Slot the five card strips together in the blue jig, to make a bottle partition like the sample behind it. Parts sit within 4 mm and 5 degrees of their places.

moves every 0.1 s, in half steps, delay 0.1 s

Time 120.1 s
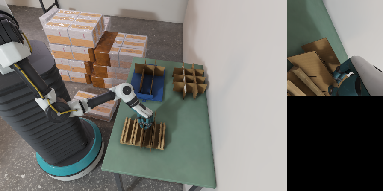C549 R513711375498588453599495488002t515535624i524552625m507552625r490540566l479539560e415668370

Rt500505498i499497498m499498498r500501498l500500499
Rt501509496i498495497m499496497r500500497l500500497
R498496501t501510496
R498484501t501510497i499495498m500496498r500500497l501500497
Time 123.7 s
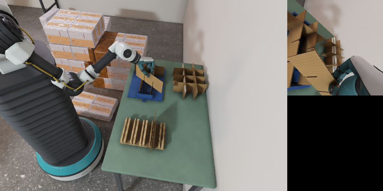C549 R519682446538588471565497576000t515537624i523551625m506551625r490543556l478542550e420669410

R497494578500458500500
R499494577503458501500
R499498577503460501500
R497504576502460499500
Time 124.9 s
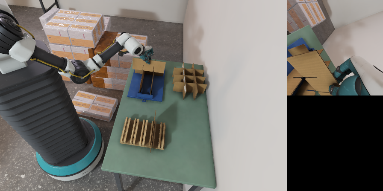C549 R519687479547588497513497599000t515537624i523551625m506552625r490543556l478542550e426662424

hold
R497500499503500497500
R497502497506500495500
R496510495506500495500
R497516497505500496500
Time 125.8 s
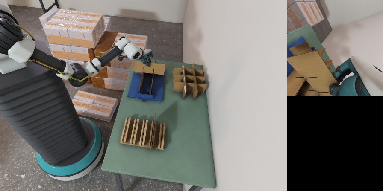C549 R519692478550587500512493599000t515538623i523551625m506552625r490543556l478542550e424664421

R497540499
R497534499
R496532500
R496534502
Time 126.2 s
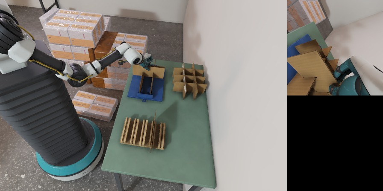C549 R519700478550587500512493599000t515538623i523551625m506552625r490543556l478542550e423665421

R496540502
R498542501
R497534499
R497522499
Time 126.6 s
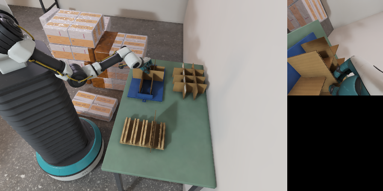C549 R519707478549587500513493599000t515537623i523551625m506552625r490543556l478542550e423665421

R497510499
hold
hold
Rt500506498i499496498
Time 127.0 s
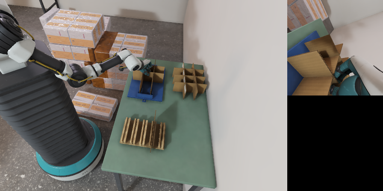C549 R519711478550587500513492599000t514538623i523551625m506552625r490543556l478542550e423665421

Rt500502500i500499500m500499500
Rt500499500i500501500m500501500
Rt500497500i500503500m500503500
Rt500495500i500505500m500505500
Rt501490501i500512501m500513500r500498504l500498504
R496494502t501494500i500511500m500511500r500499504l500499503
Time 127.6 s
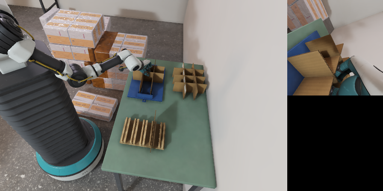C549 R519712478549587500513493599005t514535624i523554625m506555625r490543556l478542550e423665421

Rt501497500m500507500r500498507l501498506
Rl500499503
R498496501r500500504
R498494501m501500500r500500502l500500502
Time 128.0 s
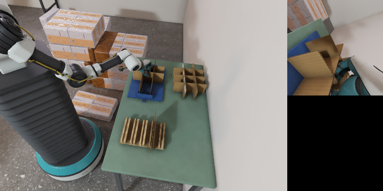C549 R519711478550587500513493599021t515529624i523565625m506565625r490541563l479540556e422665421

R498478501r500500502
R497458499500502500500
R498436490500504500500r500500502l500500502
R499428474500510500500
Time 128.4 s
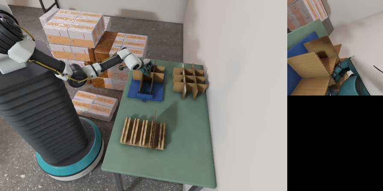C549 R519708478550587500513493599021t515529624i523565625m507565625r490541565l478539558e422665421

R501440449500522500500
R502462427500534500500
R501482414500540500500l501500500
R503486409500542500500
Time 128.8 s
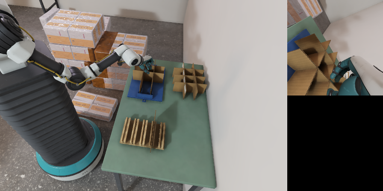C549 R520698472549587496522492597021t515529624i523565625m507565625r490541566l478539559e421668416

R503490409501542502500
R504492406499542503500
R504494406498542501500
R505496404498542501500
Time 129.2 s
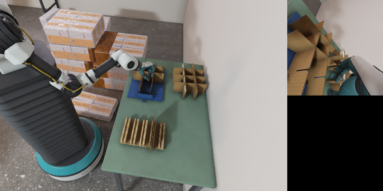C549 R520697452545588482550492586021t515529624i523565625m507565625r490541566l479539559e418671407

R504496406500542500500
R504498406498542501500
R504496406498542501500
R506496405498542501500
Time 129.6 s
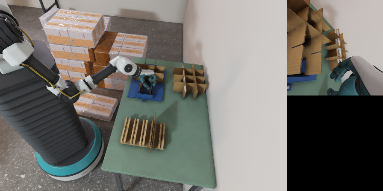C549 R522696433538588470572493569021t515529624i523565625m507565625r490541566l479539559e417672398

R506496405500542500500
R506496405498542501500
R505496408498540501500
R504498406499542503500
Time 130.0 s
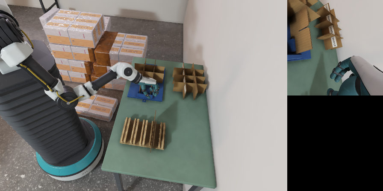C549 R523696415528588461588493547021t515529624i523565625m507565625r490541566l479539559e418671388

R506498405501542502500
R506498405500542500500
R506502405498542501500
R504506406498542501500
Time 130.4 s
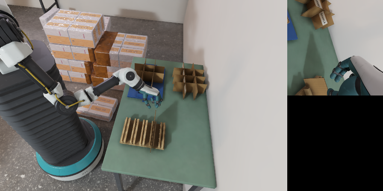C549 R524697396515588456597494522021t515529624i523565625m507565625r490541566l479539559e421668380

R507510412499540503500
R505512419498536501500
R504510439500528500500
R501508458500518500500
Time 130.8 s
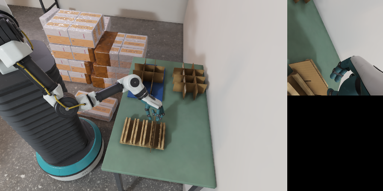C549 R525698381503588453600495499021t515529624i523565625m507565625r490541566l479539559e425664374

R500502480500510500500
hold
R498496501
hold
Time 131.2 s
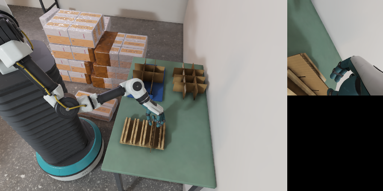C549 R525700373498588453599495487021t515529624i523565625m507565625r490541566l479539559e426663373

hold
R498510501
R498524501
R496538502
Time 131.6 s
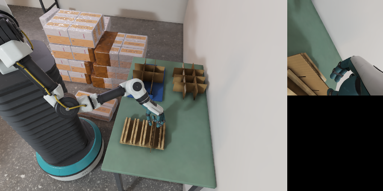C549 R525702373498588453599496487021t515529624i523565625m507565625r490541566l479539559e426663373

R497540503498498501500
R499536503
R499528503
R498514501
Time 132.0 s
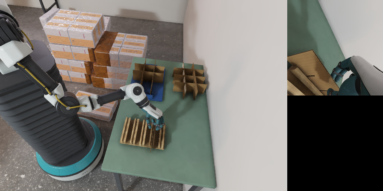C549 R525709373498588452599496488021t515529624i523565625m507565625r490541566l479539559e425665376

hold
hold
Rt500504501i500497501m500495500
hold
Rt500504500i500496500m500495500
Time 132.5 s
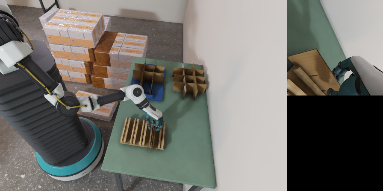C549 R525711373498588452599496488020t515529624i523565625m507564625r490541566l479539559e424665376

Rt500506500i500494500m500494500
Rt500506500i500494500m500495500
Rt500505500i500494500m500494500
Rt500506500i500493500m500494500
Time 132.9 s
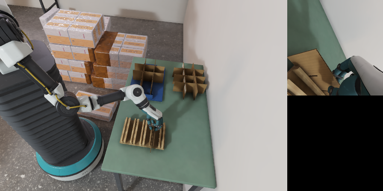C549 R525711373498588452599496488007t515536625i523558626m507557626r490541566l479539559e424665376

Rt500506500i500494500
Rt500503499i500498499m499498499
Rt501507497i499498498m499497498r500500498l500500499
Rt501512495i499496497m499495496r500500497l500500497
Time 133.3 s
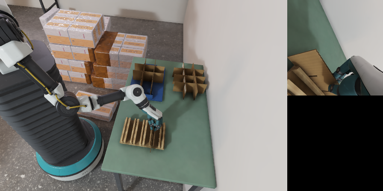C549 R525711373498588452599496488000t515538626i524553627m507553626r490541566l479539559e424665376

Rt501514495
R498494501t501515495i499494497m500493497r500500497l501500497
R498484501r500500497l501501498
R498468501t501513496l501501498
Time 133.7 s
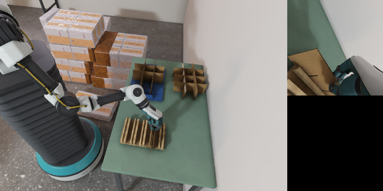C549 R525711373498588452599496488000t515540624i524553626m506553625r490541564l479539557e424665376

R498452501r500500497l500500498
R497442503
R499446503r499500497l500500498
R498460501
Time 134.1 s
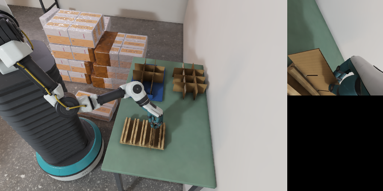C549 R525704373498588452599496488000t515540625i524553626m507553626r491540560l479540554e425664374

R498476501
Rr500501498l500501499
hold
hold
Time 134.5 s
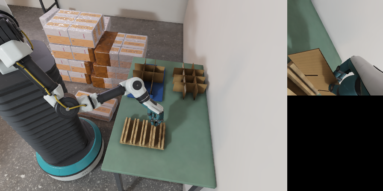C549 R525699373498588452599496488000t515540625i524553626m507553626r490540558l479540552e426663372

hold
R501490517r500501499l500501499
R504484538498500501500
R507472569496498500500
R506468587494496501500
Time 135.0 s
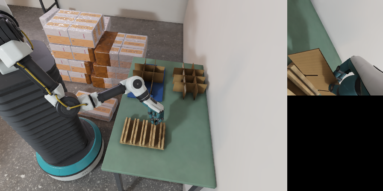C549 R525698376498588452599496488000t515540625i524553626m507553626r490542556l478542551e427663375

R504466592496488500500
R501470581496478502500
R498472569496468502500
R496474561497462499500
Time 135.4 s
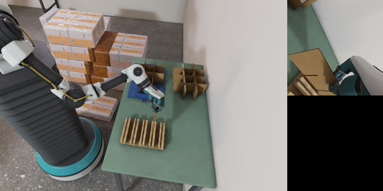C549 R527692392501586450600496495000t515540625i524553626m507553626r490542556l478542551e428665389

R494476560500460500500
R493478558500460500500
R492476561500460500500
R490476561500460500500
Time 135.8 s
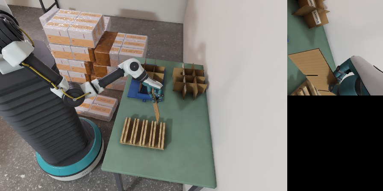C549 R527688403513586450598497520000t515540625i524553626m507553626r490542556l478542551e426667391

R490476561500458500500
R489480560500460500500
R489486560502460499500t502514495r500501500
R487488560502460499500
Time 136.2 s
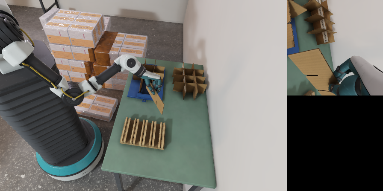C549 R526685413525585454590497543000t515540625i524553626m507553626r490542556l478542551e424668393

R487488560500460500500
R486490561500460500500
R486490563500460500500
R486490561502460499500
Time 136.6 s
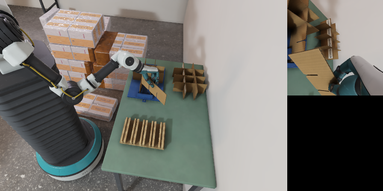C549 R525683425535585462576497564000t516540625i524553626m507553626r490543556l478542551e423669396

R484490562500458500500
R484492562500460500500
R483492565500460500500
R483492565503460501500
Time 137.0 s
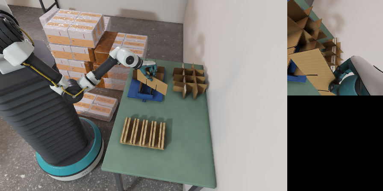C549 R522682438545585474554497584000t516540625i524553626m507553626r490543556l478542551e422669399

R480498564501458502500
R479504562500458500500
R480514559500462500500
R482520554502466499500
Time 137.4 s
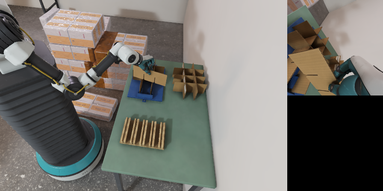C549 R520682450549586485533497594000t516540625i524553626m507553626r490543556l478542551e423669403

R485520544503474501500
R489512529500482500500
R493504514500490500500
hold
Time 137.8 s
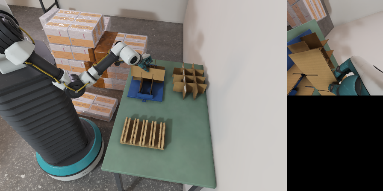C549 R517686460551586496512497599000t516540625i524553626m507553626r490543556l478542551e423668406

hold
hold
R497504499
R497514497500498500500
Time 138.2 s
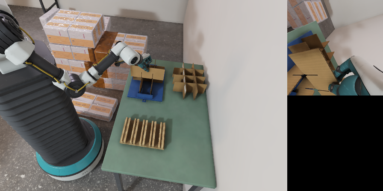C549 R517687461552586498510497599000t516540625i524553626m507553626r490543556l478542551e423668406

R497522497
R497524499
R498532501
R496538502
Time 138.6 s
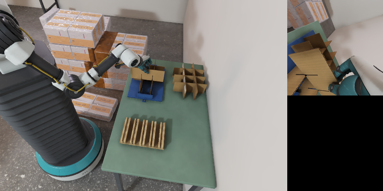C549 R517691460551586498509497600000t516540625i524553626m507553626r490543556l478542551e423669405

R496540502
R496536502i499494498m498492496
R496530500
R496526500
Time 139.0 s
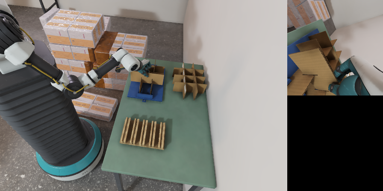C549 R517698460551586498509497600000t516540625i524553626m507553626r490543556l478542551e421670405

R498530501
R498536501
R498538501
R496534500
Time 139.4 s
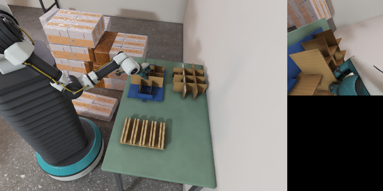C549 R517705460551586498509497600000t516540625i524553626m505553626r490543556l478542551e420670405

R496526500
R496518500
R498508501
hold
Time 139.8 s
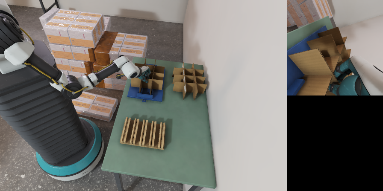C549 R517711460552586498509497600000t515540625i524553626m505553626r490543556l478542551e419671406

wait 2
Rt501507498i499497499m500496498
Rt501500500i500499500m500499500
R496498500t500498500i500502500m500502500
Rt500496500i500506501m500504500
Rt500491499i501511499m500511500r500499502l500499501
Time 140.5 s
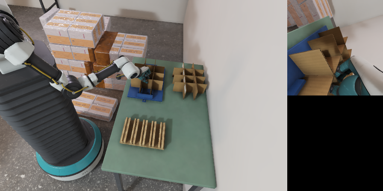C549 R517711460551586498509497600002t515537625i524554626m505554626r490543556l478542551e419670406

Rt500490500i500513500m500511500r500498504l501497503
Rt500493500i500514499r500499503l500499504
Rt500498500i499508499r500499506l500499503
Ri499503498m501500499l500499505
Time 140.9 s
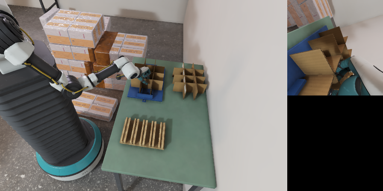C549 R517711460551586498509497600024t515528625i524569626m506565626r490541560l478540554e419671406

Ri499500499r500499505
R498488501i499498500r500500502l501499504
R498474501i500496501r500500502
R497452497t500486500i500509501m500514500
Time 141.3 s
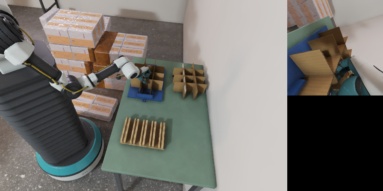C549 R517711460551586498509497600023t515529624i523569625m506565625r490540565l479539559e419671406

R492430492t500474500i501522501m500520501
R479420479t500465499i500533500m500535500
R460426459t500472498i500528498m500530500
R444436438t500482498i500516498
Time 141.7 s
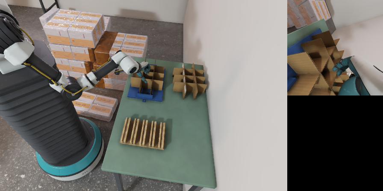C549 R515699458552586498509497600080t515500625i524596626m507593626r490540566l479539560e419671403

R435442428
R437446427
R442452434
R451462445
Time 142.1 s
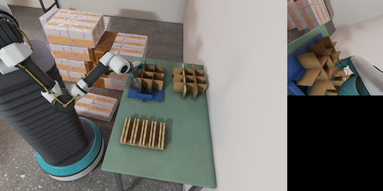C549 R503688445552585498509497600096t515488623i524606624m507606625r490540566l479539560e414672386

R463472462
R478482479
R490490493
hold
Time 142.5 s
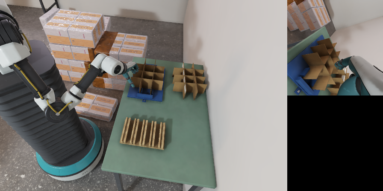C549 R497684437552586498509497600096t515488623i524606624m507606625r490540566l479539560e413669371

hold
hold
hold
hold
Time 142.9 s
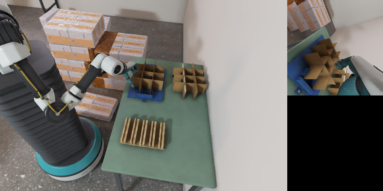C549 R497684438552586498509497600096t515488623i524606624m507606625r490540566l479539560e413669370

hold
hold
R499498503
hold
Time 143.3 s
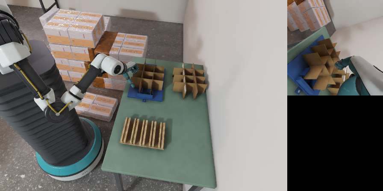C549 R497684437552586498509497600096t515488623i524606624m507606625r490540566l479539560e413669370

hold
hold
hold
hold
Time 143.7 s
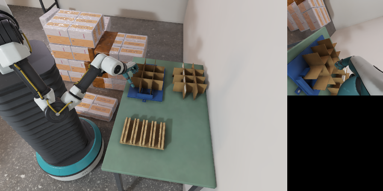C549 R497684438552586498509497600096t515488623i524606624m507606625r490540566l479539560e413669370

done
